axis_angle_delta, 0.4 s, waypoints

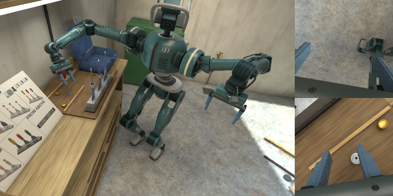R 483 -362 874, -5 50 -87, 100 7 -1, 44. L 310 471 1044, 0 0 -100, 0 -100 0, 110. Base. Camera 937 474 1481, -68 -40 -61, -59 80 13

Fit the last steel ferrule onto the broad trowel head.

right position: 2.0 -1.6 -5.5; rotation: -0.02 -0.04 -1.00 3.9
left position: 0.0 0.0 0.0
base: 0.0 0.0 0.0
